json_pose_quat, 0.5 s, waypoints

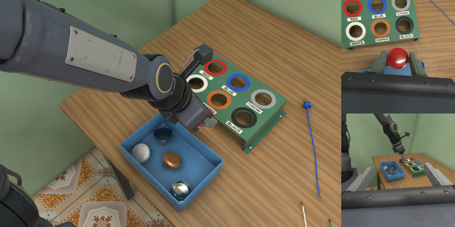R 369 -82 293, 6 99 -9, 98 -4 21, 110. L 454 322 141, 53 9 -85, 18 -98 0, 47. Camera 280 11 656, 17 54 -82, 93 -36 -4
{"right": {"position": [0.369, -0.082, 0.293], "rotation": [0.408, -0.480, -0.560, -0.538], "gripper": 0.110}, "left": {"position": [0.454, 0.322, 0.141], "rotation": [0.024, -0.957, -0.086, -0.277], "gripper": 0.047}}

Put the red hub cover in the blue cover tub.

{"right": {"position": [0.369, -0.083, 0.293], "rotation": [0.408, -0.481, -0.560, -0.538]}, "left": {"position": [0.419, 0.271, 0.115], "rotation": [0.027, -0.957, -0.102, -0.269], "gripper": 0.040}}
